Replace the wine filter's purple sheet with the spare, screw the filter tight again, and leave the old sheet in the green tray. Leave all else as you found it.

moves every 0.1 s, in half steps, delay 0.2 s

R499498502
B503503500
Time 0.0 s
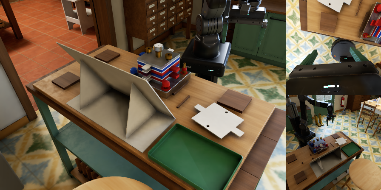C538 R583602456500600500408500538110e584521546

B509512500
B518524500
B527534500
B534541500
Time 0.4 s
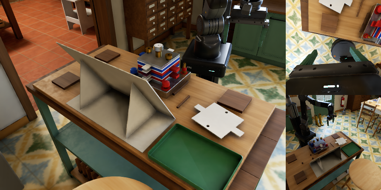C538 R585602453500600500408500538110e585521544

B537546499
B537547499
B535545500
B531539500
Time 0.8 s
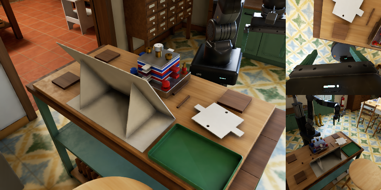C538 R596602433500600500408500538110e595521525

B525530500
B516520500
hold
hold
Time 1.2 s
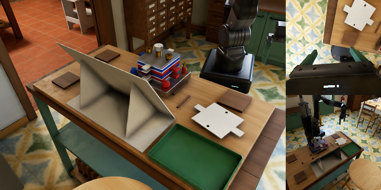C538 R606602415500600500408500538110e606521506

hold
hold
hold
hold
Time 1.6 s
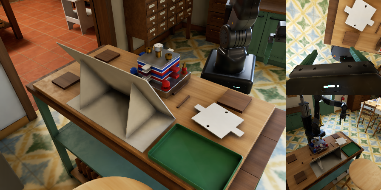C538 R606602415500600500408500538110e607521504

R499500502
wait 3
R490498507500506500460
R479498513500516500460
R461496524498530499460
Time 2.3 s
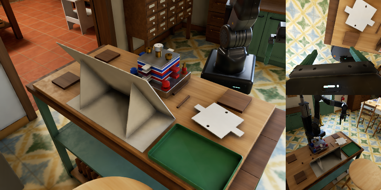C538 R606602414500600500408500538110e607521504

R443496534498544499500
R426496544500558500460
R415494550502566501461
R409494554502570501500
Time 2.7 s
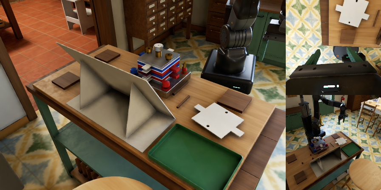C538 R599602419500600499418501557078e605520509

R409494554500572500500
R409494554499570502500
R409496554501570503500
R409496552502570501500
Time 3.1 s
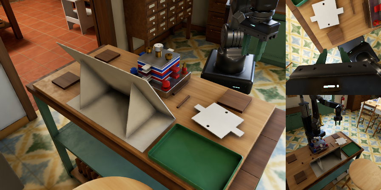C538 R580601430501600500456501590039e602519517

R409498552500570500500
R409498554499568502500
R409496554501568503500
R408498551502568501500
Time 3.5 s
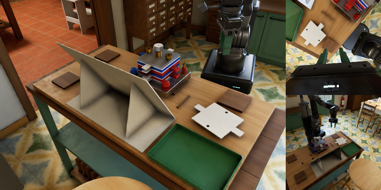C538 R561600441501600499506500600039e602519521

R408500551502566501500
R407502553501564503500
R409504552501562503500
R412510551502558501500
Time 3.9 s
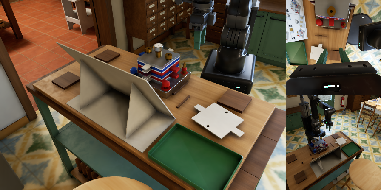C538 R541600453501600500554500584039e600519520

R415516548502552501500
R434526536501534503500
R456534525499518502500
R480534511
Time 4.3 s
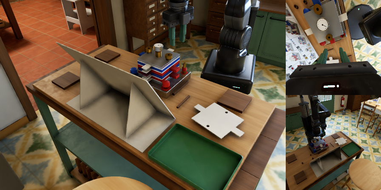C538 R523602464501600500584499554039e594519516

R494526504
R502514501
hold
hold
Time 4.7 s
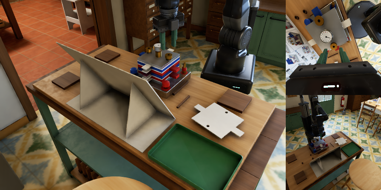C538 R517609467500600500588500547039e590520514

hold
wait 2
R500508500
R500518500
R502532501
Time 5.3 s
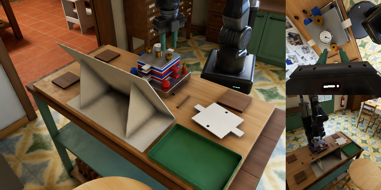C538 R517609467500600500588500547039e590520514

R502542501
R502538501
R502526501
R502510501
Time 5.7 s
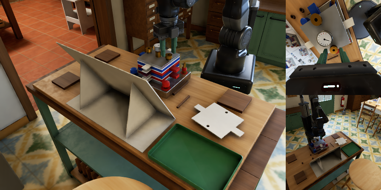C538 R517617467500600500588500547039e589520512

hold
hold
R502500501500500500461
hold
hold
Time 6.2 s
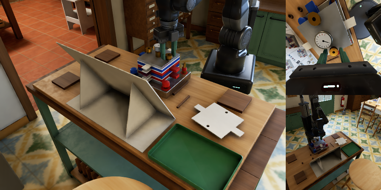C538 R517619467500600500588500547039e588521511

hold
hold
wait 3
R500498500500458500500
R500498500500414500500
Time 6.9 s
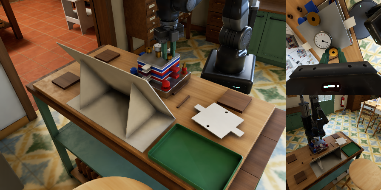C538 R517619467500600500588500547027e588521511

R500498500500394500500
R500498500499392502500
R500498500499394502500
R500498500500394500500
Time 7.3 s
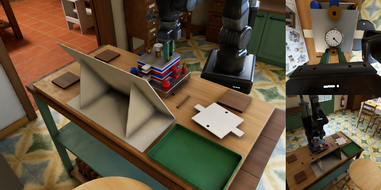C538 R517619467500600500546500589027e588521511

R500498500500394500500
R499498502500394500500
R499498502500394500500
R499498502500394500500
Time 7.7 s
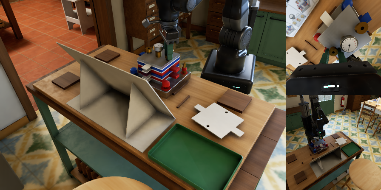C538 R517619467500600500470500595027e588521511

R499498502500394500500
R499498502500394500500
R499498502500394500500
R499498502500392500500
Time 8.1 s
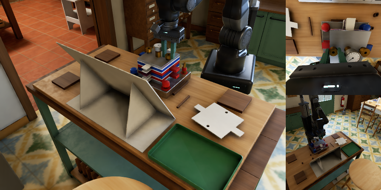C538 R517619467500600500411500546027e588521511

R499498502500392500500
R499498502500394500500
R499498502500394500500
R499498502500394500500
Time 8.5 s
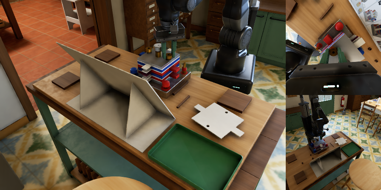C538 R517619467500600500405500469027e588521511

R499498502500394500500
R499498502500394500500
R499498502500394500500
R499498502500402500500
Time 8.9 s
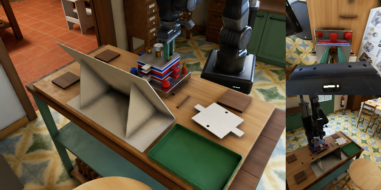C538 R517619467500600500454500411027e588521511

R499498502500438500500
R499498502500476500500
hold
hold
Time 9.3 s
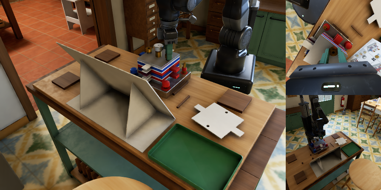C538 R517619467500600500509500400027e588521511

R499498502500502500512
hold
hold
hold
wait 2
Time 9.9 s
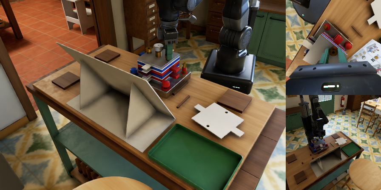C538 R517619467500600500510500401038e588521511

R502498501500508500500
R503490499500548500500
R501480498500590500500
R500468500500612500500
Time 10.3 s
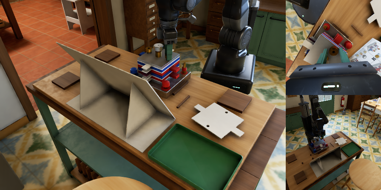C538 R517619467500600500504500400039e588521511

R502460501500616500500
R502460501500616500500
R502464501500616500500
R502476501500616500500
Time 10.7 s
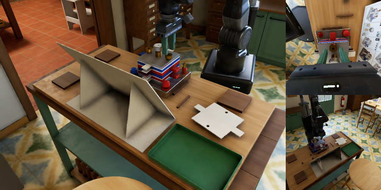C538 R517612467500600500430500429039e590520513

R500488500500616500500
R500496500500614500500
R502500501500614500500
R502500501500616500500
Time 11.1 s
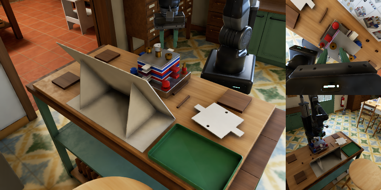C538 R517608467500600500400500506039e591520514

R502500501500616500500
R500498500498616499500
R503500499498616499500
R502502501500616500500
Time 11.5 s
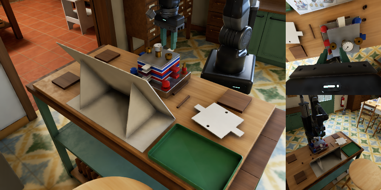C538 R517608467500600500439500579039e591520514

R502506501500616500500
R500516500500616500500
R502528501500616500500
R502538501500616500500
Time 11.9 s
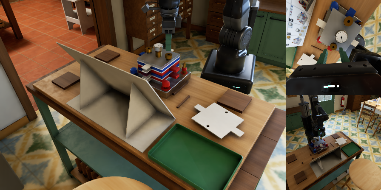C538 R517609467500600500520500598039e591520514

R502540501500616500500
R500534500500616500500
R502524501499608502461
R502512501499568502500
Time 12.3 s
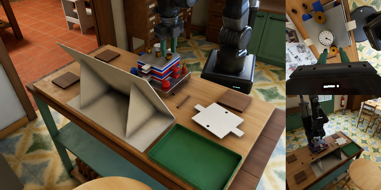C538 R517617467500600500587500549039e589520512

hold
hold
R500498500500500500500
hold
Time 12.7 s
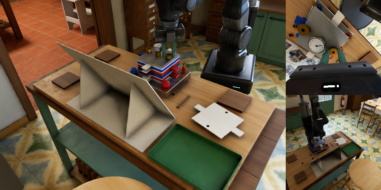C538 R517619467500600500600500510027e588521511

R500498500500492500500
R500498500500452500500
R500498500500410500500
R500498500500388500500
R500498500500384500500
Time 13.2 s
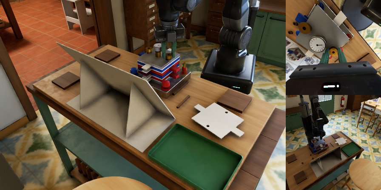C538 R517619467500600500597500523027e588521511

R500498500500382500500
R500498500500382500500
R500498500500382500500
R500498500500384500500
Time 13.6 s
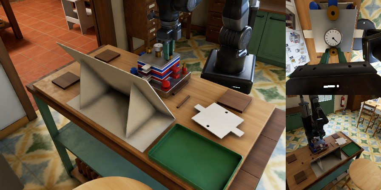C538 R517619467500600500548500588027e588521511

R500498500500384500500
R500498500500382500500
R500498500500382500500
R500498500500384500500
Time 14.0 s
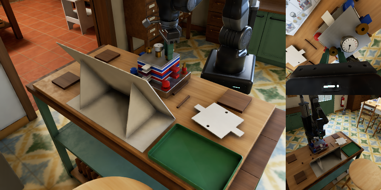C538 R517619467500600500465500594027e588521511

R500498500500384500500
R500498500500382500500
R500498500500382500500
R500498500500384500500
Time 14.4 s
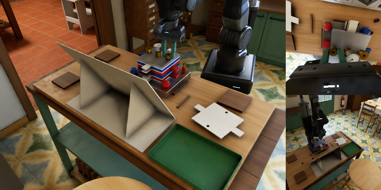C538 R517619467500600500406500535027e588521511

R500498500500384500500
R500498500500382500500
R500498500500382500500
R500498500500384500500
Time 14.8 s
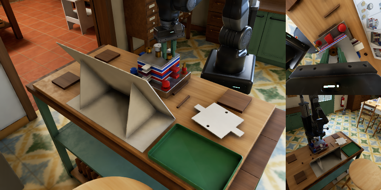C538 R517619467500600500412500452027e588521511

R500498500500384500500
R500498500500392500500
R500498500500432500500
R500498500500474500500
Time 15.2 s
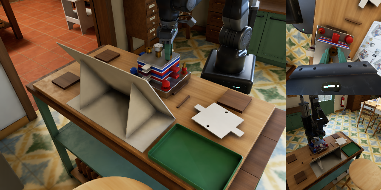C538 R517619467500600500469500405027e588521511

hold
hold
R500498500500500500512
hold
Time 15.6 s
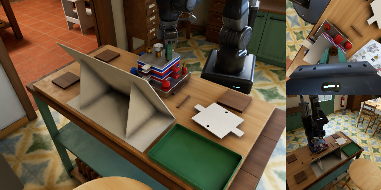C538 R517619467500600500510500401027e588521511

hold
hold
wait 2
R502498501500508500500
R502490501500548500500
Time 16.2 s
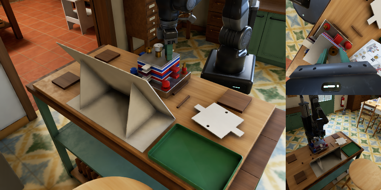C538 R517619467500600500510500401039e588521511

R502480501500592500500
R502468501500612500500
R500460500500614500500
R500460500500616500500
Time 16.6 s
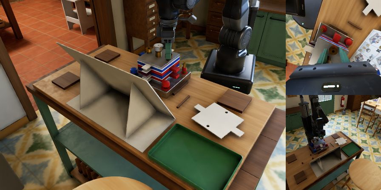C538 R517617467500600500476500403039e588520512

R502464501500616500500
R502476501500616500500
R500488500500616500500
R502496501501616498500
